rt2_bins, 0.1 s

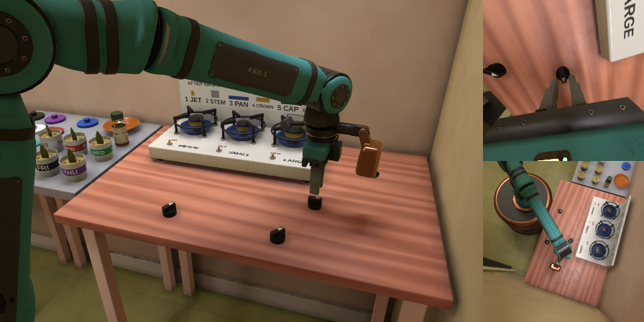R 709 -231 57, 0 0 -100, 96 27 0, 22. Camera 45 -569 522, 67 56 -48, 63 -77 -2

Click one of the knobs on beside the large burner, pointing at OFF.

0 128 128 127 128 128 128 203
